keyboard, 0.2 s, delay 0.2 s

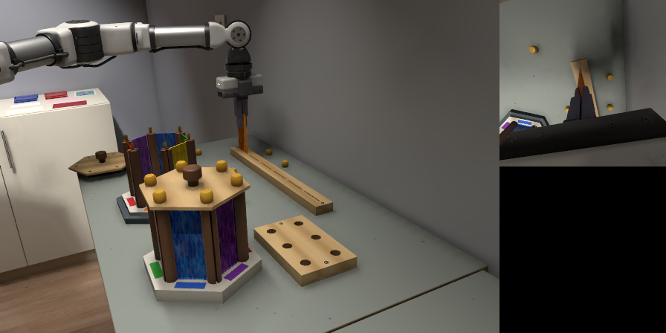R -36 288 1092, 0 100 0, 91 1 42, 1. Base. Camera 388, -2 35 93, 100 5 0

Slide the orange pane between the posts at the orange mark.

> a1 r21 s1 x1
